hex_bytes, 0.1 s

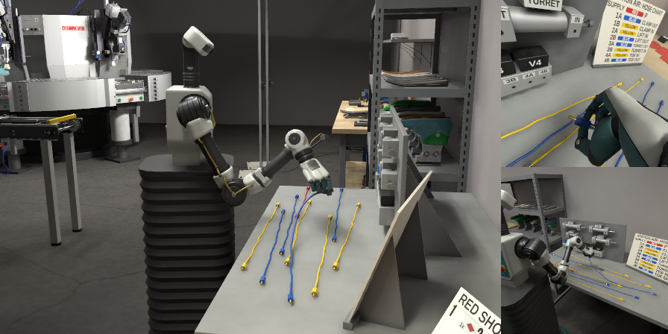R 261 521 1805, 26 96 13, 34 4 -94, 2, tips 18 35 106, 18 57 107, 6 45 62, -10 43 56, -22 42 50. Base. Camera 651, 0 22 97, 100 1 0

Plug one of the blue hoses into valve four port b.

84785287277980F8ADFFF800800800800800800800800800800800800800800800800800800
